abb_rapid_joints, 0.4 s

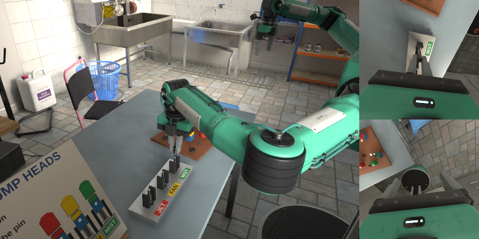R joints 113 39 -90 101 -70 100 -116, 548 -170 318, 0 0 -100, 0 -100 0, 110. L joints 106 82 -107 105 92 -88 -51, 495 520 123, 1 -1 -100, -96 -28 -1, 14. Torso joints 550. Camera 30 1045 642, 56 -66 -50, -75 -66 3
T_ROB_R: MoveAbsJ [112.8,39.4,-90.4,101.2,-69.8,100.2,-116.4], vmax, fine, tool0;
T_ROB_R: g_MoveTo 110.0;
T_ROB_L: MoveAbsJ [105.6,82.4,-106.7,105.4,91.8,-87.5,-51.3], vmax, fine, tool0;
T_ROB_L: g_MoveTo 13.8;
Set_torso [550.2];

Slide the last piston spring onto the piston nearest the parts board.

T_ROB_L: MoveAbsJ [104.4,82.6,-107.1,105.4,91.1,-86.0,-51.4], vmax, fine, tool0;
T_ROB_L: g_MoveTo 10.6;
